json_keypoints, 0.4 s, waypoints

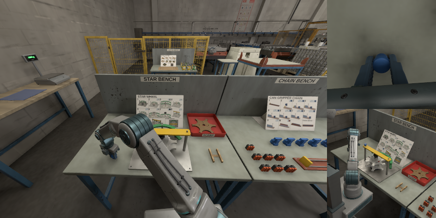R 473 457 5, 0 0 -100, -44 -90 0, 26. Base. Camera 12 144 688, 83 -6 -56, -7 -100 0
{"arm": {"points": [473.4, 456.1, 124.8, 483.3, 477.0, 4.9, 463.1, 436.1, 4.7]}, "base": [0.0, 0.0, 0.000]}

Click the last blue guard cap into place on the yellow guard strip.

{"arm": {"points": [473.5, 455.6, 144.5, 480.9, 471.6, 24.6, 465.6, 440.6, 24.5]}}
